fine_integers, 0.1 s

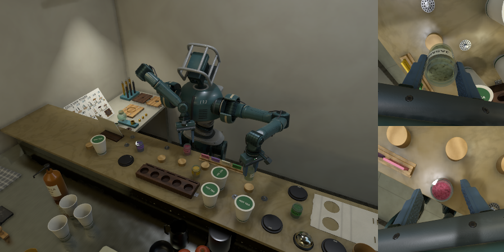R 301 35 106, 27 21 -94, 63 -77 1, 64. L 426 454 152, -2 0 -100, 81 -59 -1, 47. Base. Camera 1339 609 1063, -72 -38 -58, -46 89 -2
30066,3514,10606,-28128,-10086,-5033,6418,42618,45366,15240,-27916,-14204,230,4679,0,0,0

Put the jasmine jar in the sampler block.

30069,3502,10608,-28119,-10085,-5029,6418,46065,41335,17031,-28243,-13593,142,3768,1,1,0
